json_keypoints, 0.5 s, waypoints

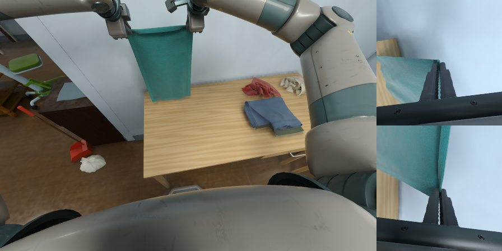R 782 -114 1296, 80 1 -60, 60 1 80, 4. L 776 146 1295, 80 1 -60, 60 1 80, 6. Base. Head -9 57. Camera 126 -10 1524, 53 -8 -84, -15 -99 0
{"right": {"points": [686.2, -115.4, 1368.2, 774.6, -114.0, 1286.1, 789.2, -113.7, 1305.4]}, "left": {"points": [680.8, 144.8, 1367.4, 784.2, 146.2, 1305.1, 768.7, 146.0, 1284.7]}, "base": [0.0, 0.0, 0.000], "head": [-0.151, 1.001]}

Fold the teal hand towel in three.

{"right": {"points": [683.6, -107.5, 1329.8, 766.9, -106.1, 1242.8, 781.0, -105.9, 1258.9]}, "left": {"points": [678.8, 154.8, 1328.9, 777.9, 156.3, 1259.8, 760.0, 156.0, 1239.5]}, "base": [0.1, 0.0, 0.000]}
